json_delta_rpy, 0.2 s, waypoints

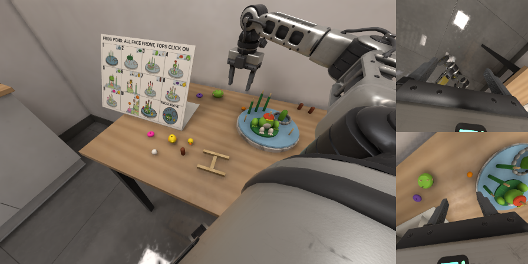R 404 -516 126, -1 0 -100, -98 -20 1, 66. L 380 310 133, 0 0 -100, 70 -71 0, 110. Base. Head -40 47. Camera 102 -51 405, 53 -44 -73, -64 -77 0

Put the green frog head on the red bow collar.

{"right": {"position": {"x": 42.6, "y": -7.9, "z": -19.0}, "rotation": {"roll": -0.3, "pitch": -0.4, "yaw": -12.5}}, "left": {"position": {"x": 0.1, "y": 0.1, "z": -0.1}}}
